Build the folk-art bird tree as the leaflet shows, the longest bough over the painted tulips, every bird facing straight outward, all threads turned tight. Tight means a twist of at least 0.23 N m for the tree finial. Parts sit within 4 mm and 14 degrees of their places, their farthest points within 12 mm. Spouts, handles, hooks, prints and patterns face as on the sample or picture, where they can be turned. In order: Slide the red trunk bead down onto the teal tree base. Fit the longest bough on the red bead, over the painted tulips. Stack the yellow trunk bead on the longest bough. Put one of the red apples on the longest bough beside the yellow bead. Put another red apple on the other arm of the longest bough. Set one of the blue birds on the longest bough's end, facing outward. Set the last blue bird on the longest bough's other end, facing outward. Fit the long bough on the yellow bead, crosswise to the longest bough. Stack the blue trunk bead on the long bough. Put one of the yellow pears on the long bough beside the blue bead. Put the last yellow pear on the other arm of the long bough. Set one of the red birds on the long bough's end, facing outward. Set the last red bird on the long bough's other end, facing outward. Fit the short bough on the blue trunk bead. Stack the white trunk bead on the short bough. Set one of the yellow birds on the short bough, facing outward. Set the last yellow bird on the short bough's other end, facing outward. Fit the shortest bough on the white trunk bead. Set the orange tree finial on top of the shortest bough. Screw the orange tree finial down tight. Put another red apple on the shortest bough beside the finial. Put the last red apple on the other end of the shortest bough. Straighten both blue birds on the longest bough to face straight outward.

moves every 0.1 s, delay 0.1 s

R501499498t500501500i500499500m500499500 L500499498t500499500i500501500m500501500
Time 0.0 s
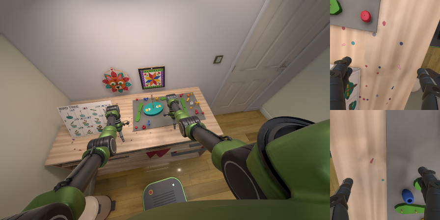C553 R516717379500600500473500596126t500425646i512573647m488573647e533631318 L410717350500600500527500404126t500575645i512426647m488426647e427631288

R501501499501499502500t500509500i500491500m500491500 L500500499502501499500t500491500i500509500m500509500
R502504500503498505500t500512500i500488500m500488500 L499502500504504497500t500488500i500512500m500512500
R505509501508494510500t500511500i500489500m500489500 L498506502510509494500t500489500i500511500m500511500
R508515502513490516500t500510499i500490499m500490499 L496510504517515491500t500489500i500511500m500511500
R514516499519484521500t500511500i500489500m500489500 L494512504524522489500t500489500i500511500m500511500
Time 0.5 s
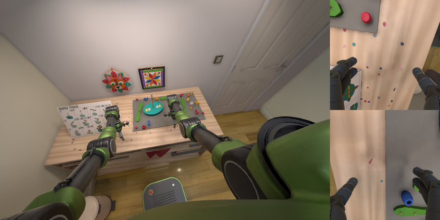C553 R517720380491599506469491595104t500439646i512560647m488560647e537636313 L409719351506599509519507402105t500561646i512440647m488440647e427634284

R519513495526478524500t500511500i500489500m500489500 L492511502529529488500t500489500i500511500m500511500
R523503487531473523500t500512500i500489500m500489500 L491507498532535489500t500489500i500511500m500511500
R526491479535470521500t500505500i500496500m500496500 L490502492533539492500t500497500i500503500m500503500
R527479473537468515500t500517499i500487500m500487500 L489497484532541497500t500484499i500512500m500512500
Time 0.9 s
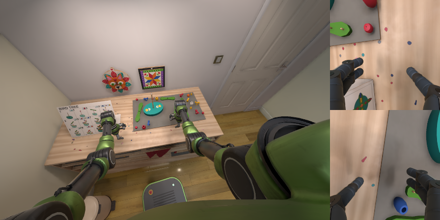C553 R522723379464590526454459579080t500451646i512548647m488548647e547650291 L407722352523592532493535407082t500550646i512451647m488451647e426644270

R529469468538466510500t500502500i500498500m500498500 L489493477531542502500t500498500i500501500m500501500
R530462466539465503500t500515498i500488499m500488499 L489490470529543507500t500484498i500513499m500513499
R532458465538464497500t500495500i500503500m500503500 L488488464527543511500t500504500i500499500m500499500
R537462472537464490500i500503500m500503500 L487487459524543516500
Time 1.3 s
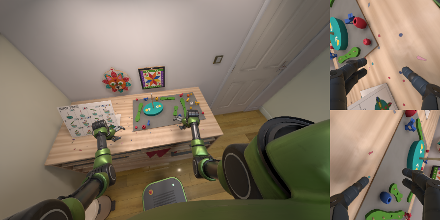C553 R531713371441570541439429534061t500462645i512540647m488540647e551657264 L404719346541578547453562437063t500539645i512459647m488459647e429652253

R544470484534465484500 L485485454521543520500i500495500m500495500
R553481496531466478500 L484484450518543524500
R560489503528467472500 L482483447515541528500
R563495505524471470500 L480481445512540532500
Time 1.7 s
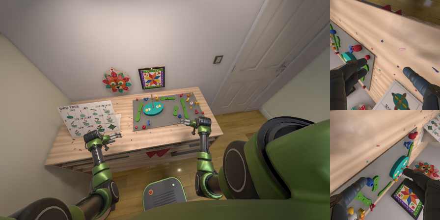C553 R545703366436564542424438479073t500455646i512544647m488544647e551658254 L399715332546577543420557484073t500546646i512456647m488456647e437657237

R561498504520477470500 L477477444509538535500
R551499502515483474500 L476475446506534535500
R538499501510489481500 L476474451503529534500
R523499500506494488500 L480478460501521528500
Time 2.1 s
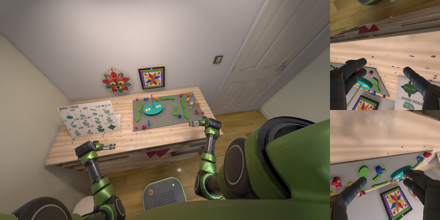C553 R564702368447574542420471448073t500454646i512544647m488544647e550658254 L391708314531588535406523525074t500546646i512455647m488455647e447658222

L485483472500515521500
R504500500501499497500 L491489483500508513500
hold
L498498496
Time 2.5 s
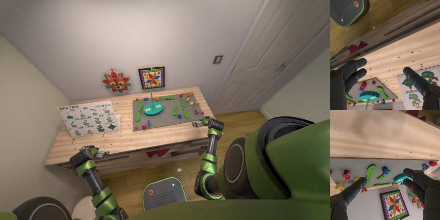C553 R568703368451576542420479444073t500454646i512544647m488544647e550658254 L386702305515594531409501541074t500546646i512455647m488455647e452657217

hold
hold
hold
hold
hold
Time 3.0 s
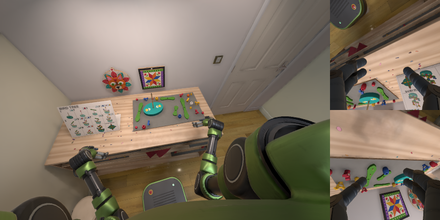C553 R568703368451576542420480444073t500454646i512544647m488544647e550658254 L386702305514594531409500541074t500546646i512455647m488455647e452657217

R500499498
L501500498500501500500
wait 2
L500499499500500500500
R500499499
hold
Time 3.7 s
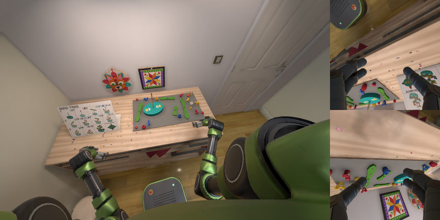C553 R568702368451576542420480444073t500454646i512544647m488544647e550658254 L386702304514594531409500542074t500546646i512455647m488455647e453657217

B501499500
B507494498
R500499499 B518486494
B531476489
B540468486
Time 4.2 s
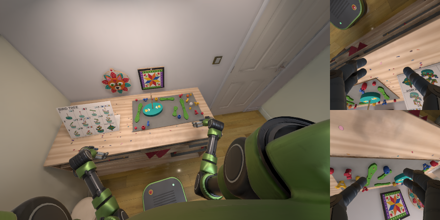C553 R569701369451576543420480444073t500454646i512544647m488544647e553658259 L386702306514594532409500542074t500546646i512455647m488455647e455657222

B546463484
B547462484
B545464485
B539469487
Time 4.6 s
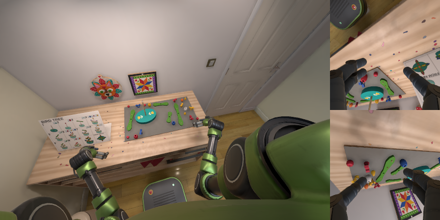C553 R568703367451576542420479444073t500454646i512544647m488544647e550658252 L386702303514594531409500542074t500546646i512455647m488455647e452657214

B529476490
B517486493
hold
hold
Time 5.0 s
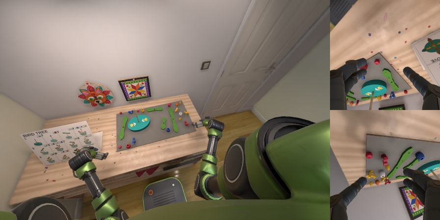C553 R568703366451576542420479444073t500454646i512544647m488544647e549658251 L385702303514594531409500542074t500546646i512455647m488455647e452657214

hold
hold
hold
hold
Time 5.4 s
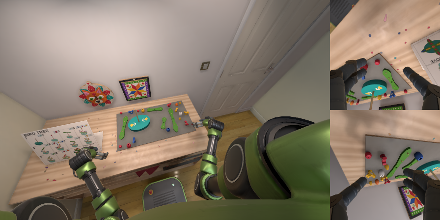C553 R569702368451576543420480444073t500454646i512544647m488544647e551658255 L386702305514594531409500542074t500546646i512455647m488455647e453657218

hold
hold
hold
hold
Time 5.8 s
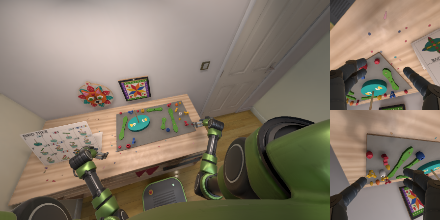C553 R568702368451576542420480444073t500454646i512544647m488544647e550658253 L386702304514594531409500542074t500546646i512455647m488455647e452657216

hold
hold
hold
R496502501t500505500i500494500m500494500 L506502502t500494500i500507500m500507500
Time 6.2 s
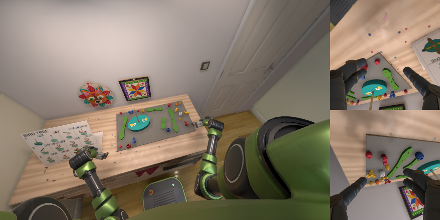C553 R568702368451576542420480444073t500454646i512544647m488544647e550658254 L386702305514594531409500542074t500546646i512455647m488455647e453657217

R489505502499501499500i500490500m500490500 L512505506501501500500t500488500i500512500m500512500
R476510504495503498500t500505500i500495500m500495500 L525510513502503498500t500488500i500512500m500512500
R463516507489506495500t500505500i500495500m500495500 L536516520504506496500t500497500i500503500m500503500
R448522512480512491500t500505500i500497500m500497500 L550522529507511493500t500486497i500511498m500511498
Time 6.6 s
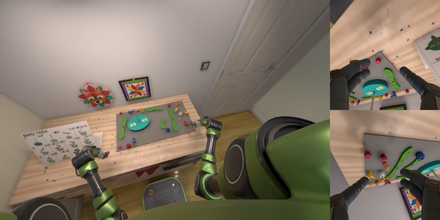C553 R564705369453578541419479446061t500459646i512538647m488538647e550658254 L390704307515594532410500543053t500535646i512466647m488466647e453657215

R438526517472518485500t500503500 L560528535510516490500t500496499i500503499m500503499
R432528519468524480500t500512498i500490498m500490498 L563530537512517490500t500484496i500512498m500512498
R432528520468527476500t500504499i500496499m500496499 L561531535512515491500t500503501i500498501m500498501
R435528518473526476500t500499500i500501500m500501500 L548527527509511493500
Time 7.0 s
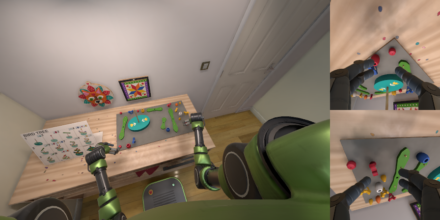C553 R544714374473594522407480470047t500467645i512531646m488531646e548656274 L409713319530588537418503557035t500525643i512473645m488473645e451657214

R439527516478521479500 L534522519
R452523510485515485500t500497501 L520515510
R466519505 L510510504
R482515501 L505506501
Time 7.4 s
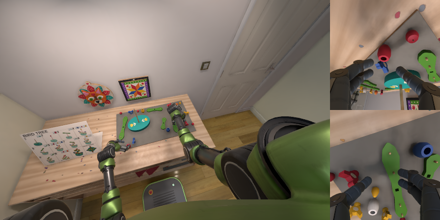C553 R527723378498600502400499495053t500464645i512534646m488534646e536646297 L421720325536584540423503563045t500531645i512469647m488469647e450657214

R492510500
R498506499
R499502499500500500500
R500501499
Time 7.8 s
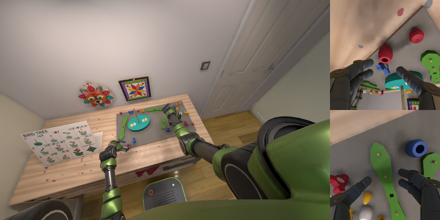C553 R523727379500600500400500497053t500464646i512534646m488534646e534644300 L421721326537584540423503563046t500531645i512469647m488469647e449657214

hold
hold
hold
L501505498
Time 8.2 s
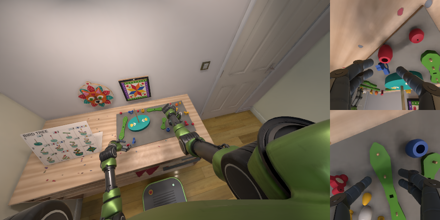C553 R523727378500600500400500497053t500464646i512534646m488534646e534644300 L421721326537584540423503563046t500531645i512469647m488469647e449657214

L502512498
L502520498
L501524499501500500500
L500523499
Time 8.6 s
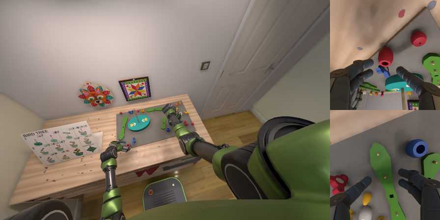C553 R523727378500600500400500497053t500464646i512534646m488534646e534644300 L422727325537584540423503564046t500531645i512469647m488469647e449657215

L500519499t500496500i500504500m500504500
L500511499i500505500m500505500
Lt500495500i500505500m500505500
Lt500496500i500505500m500505500
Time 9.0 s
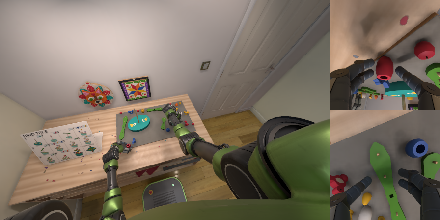C553 R523727378500600500400500497053t500464646i512534646m488534646e534644300 L422732325537584541423503564039t500528645i512473647m488473647e449657216

Lt500496500i500505500m500505500
Lt500496500i500505500m500505500
Lt500496500i500505500m500505500
Lt500501500i500501500m500505500
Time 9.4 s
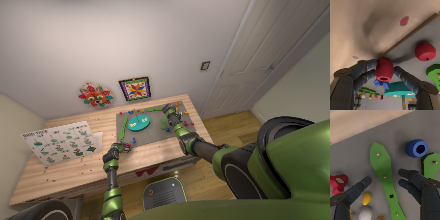C553 R523727378500600500400500497053t500464646i512534646m488534646e534644300 L422732325537584541423503563030t500524646i512477647m488478647e449657216

Lt500497499i500502499m500502499
Lt500494498i500504498m500503498
Li500504499m500502499
Lt500495499i500503499
hold
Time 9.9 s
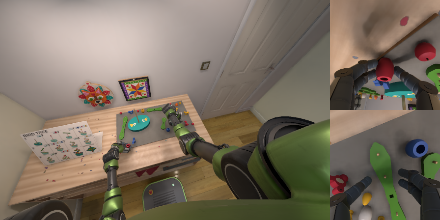C553 R523727378500600500400500497053t500464646i512534646m488534646e534644300 L422732325537584541423503563029t500524645i512478646m488478646e449657216

Li500504499
Lm500504499
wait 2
L500497499t500495499
L500494499
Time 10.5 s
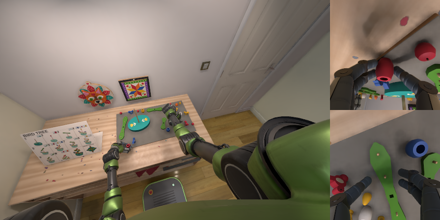C553 R523727378500600500400500497053t500464646i512534646m488534646e534644300 L422732325537584541423503563029t500524645i512477646m488478647e449657216

L500486499i500505499
L501477501
L503461510
L507448522
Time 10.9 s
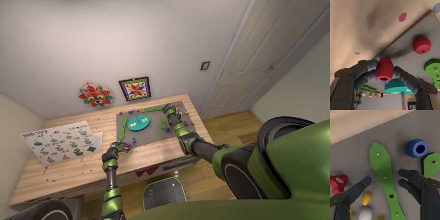C553 R523727378500600500400500497053t500464646i512534646m488534646e534644300 L422725326537584541423503563029t500524645i512478647m488478647e449657215

L511439537m500505499
L514436549
L515436557t500494499
L516436560499500500500t500494498
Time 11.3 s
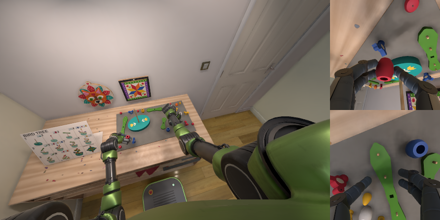C553 R523727379500600500400500497053t500464646i512534646m488534646e534644301 L426703343536584541423503563029t500524645i512478647m488478647e445658224

L517437560
L517436560
L517436560
L517437559
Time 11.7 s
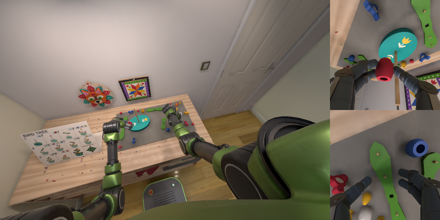C553 R523727378500600500400500497053t500464646i512534646m488534646e534644300 L431685360536584540423503563029t500523645i512478647m488478647e441656243

L515443555
L514451548
L510465537
L508477526
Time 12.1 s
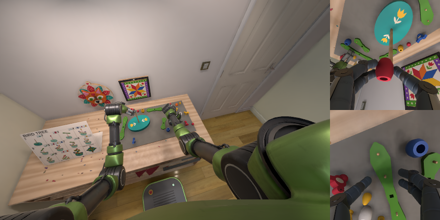C553 R523727378500600500400500497053t500464646i512534646m488534646e534644300 L435669377536584540423503563029t500523645i512478647m488478647e439650262

L505490515
L503496508
hold
L500500500
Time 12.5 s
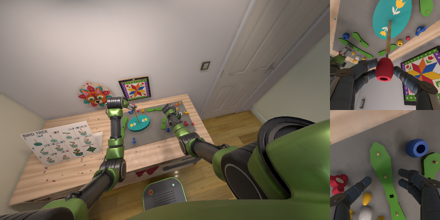C553 R523727378500600500400500497053t500464646i512534646m488534646e534644300 L436666381536584540423504563029t500523645i512478647m488478647e439648267

hold
L500500499
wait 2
L499501500499500501500
L499502500
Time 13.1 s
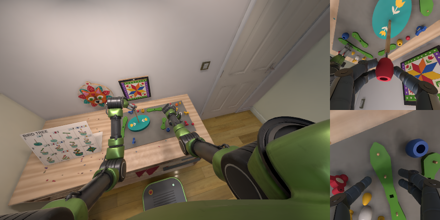C553 R523727378500600500400500497053t500464646i512534646m488534646e534644300 L436667381536584540423503563029t500523645i512478647m488478647e439648267

L499505500
L500508499
L500510499
L500512498
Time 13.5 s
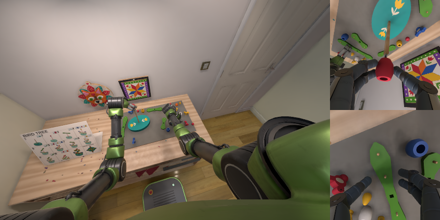C553 R523727378500600500400500497053t500464646i512534646m488534646e534644300 L436669382536585539423503563029t500523645i512478647m488478647e440648267

L500513499
L500514499
L500514499
L500514498
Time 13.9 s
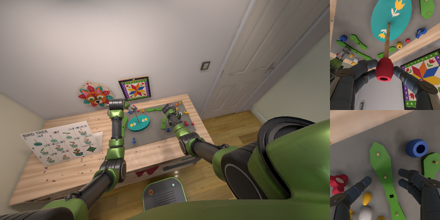C553 R523727378500600500400500497053t500464646i512534646m488534646e534644300 L436673382536585539423503563029t500523645i512478647m488478647e440648266

L500518498
L500523498
L500532499
L500540499
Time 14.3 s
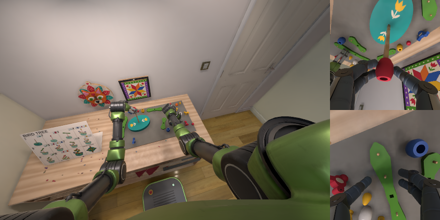C553 R523727378500600500400500497053t500464646i512534646m488534646e534644300 L436680382536585539423503563029t500523645i512478647m488478647e440649264

L500548499500499500500
L500554499
L500559498
L500560498500500500500
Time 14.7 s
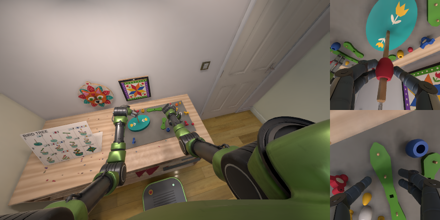C553 R523727378500600500400500497053t500464646i512534646m488534646e534644300 L436696382536585539422504563029t500523645i512478647m488478647e440650263

L500556498
L500550499
L500541499
L501533498
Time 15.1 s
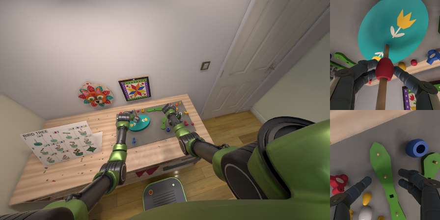C553 R523727378500600500400500497053t500464646i512534646m488534646e534644300 L436714382536585539423504563029t500523645i512478647m488478647e440649265

L500525498
L500518498
L500510499
hold
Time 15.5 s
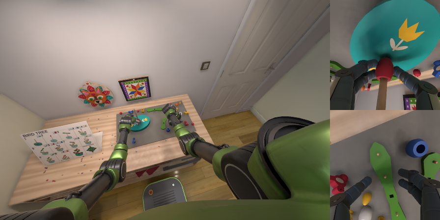C553 R523727378500600500400500497053t500464646i512534646m488534646e534644300 L436723382536585539422504563029t500523645i512478647m488478647e439648267

hold
hold
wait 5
R500503499 L500498499t500498499i500503499m500503499
R501508498 L500497499t500500499i500501500m500501500
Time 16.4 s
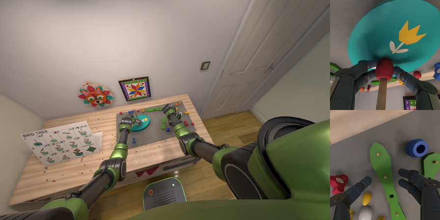C553 R523727378500600500400500497053t500464646i512534646m488534646e534644300 L436723382536585539422504563029t500524645i512478647m488478647e439648267

R501513498499500500500 Lt500501500i500498500m500498500
R501515499 L500497499t500502500i500497500m500497500
R500514499 L498497497t500504500i500496500m500496500
R500512499t500504500i500496500m500496500 L496495494t500507501i500493500m500492500
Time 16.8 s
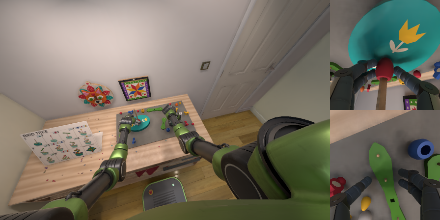C553 R523731378500600499400500497053t500464646i512534646m488534646e533643303 L436723382536585539422504563033t500525645i512475647m488476647e439648267

Rt500505500i500495500m500495500 L491488488
Rt500505500 L486480479
Rt500505500i500495500m500495500 L481476459499499500500m500498500
Rt500505500i500495500m500495500 L477475439499498501500
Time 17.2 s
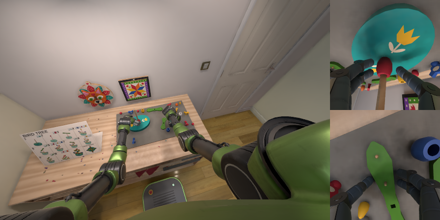C553 R523734378500600499400500497044t500469646i512530647m488530647e533642303 L433719378536585539422504563046t500531646i512469647m488469647e439651259

Rt500505500i500495500m500495500 L478479423497496502500
Rt500505500i500495500m500495500 L479482416496494503500t500495500i500505500m500505500
Rt500501500i500495500m500499500 L479484415494493504500t500496499i500503499m500503499
Rt500505498i500497499m500497499 L475486416494492505500t500489497i500509498m500509498
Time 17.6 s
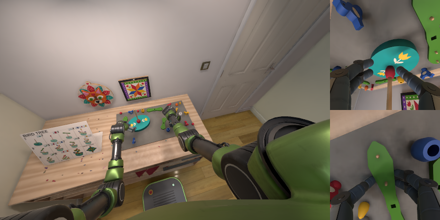C553 R523734378500600499400500497036t500473646i512525647m488526647e533642304 L426712354532587538419504559042t500530646i512471647m488471647e442657235

Rt500514495i500491497m500490497 L466486421493491506500t500497499i500502499m500502499
Rt500523492i500485495m500484495 L457487425494490506500t500491498i500507499m500508499
Rt500524491i500482494m500481494 L447486432494490506500t500503501i500498501m500498501
L440487437494490505500t500496500i500504500m500504500
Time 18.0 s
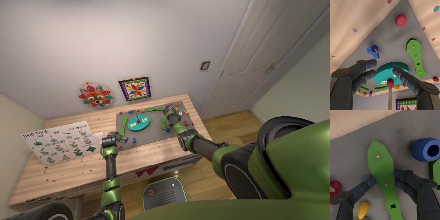C553 R523734378500600499400500497032t500476645i512525646m488525646e533642304 L412707326521591534413502549028t500522644i512477646m488477646e447657218

Rt500522492i500481494 L437487444495492504500t500505502i500498501m500497501
L439489449496494503500
L450491459498496503500
L462493469
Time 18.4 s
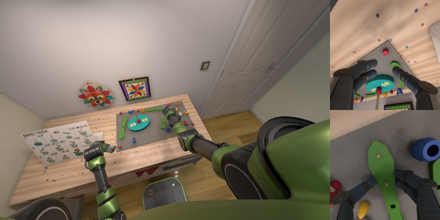C553 R523734378500600499400500497032t500476645i512525646m488525646e533642304 L393703309516593532409501542034t500526646i512476646m488475646e452657215

L476495480
L487497488
L494499494
hold
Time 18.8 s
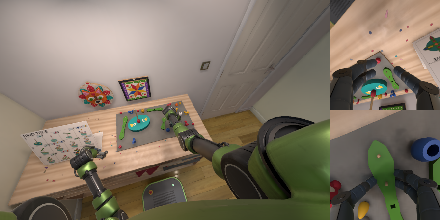C553 R523734378500600499400500497032t500476645i512525646m488525646e533642304 L387702304514594532409500541035t500526646i512475646m488475646e453657216

hold
hold
R500497499
R500493499
R501485499
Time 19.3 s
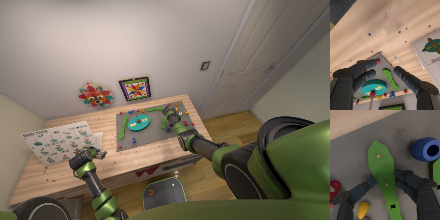C553 R523733378500600499400500497032t500476645i512525646m488525646e533642304 L386702304514594532409500541035t500526646i512475646m488475646e453657216

R501475500
R502457504501495500500
R502440508500488500500
R503428513500474501500
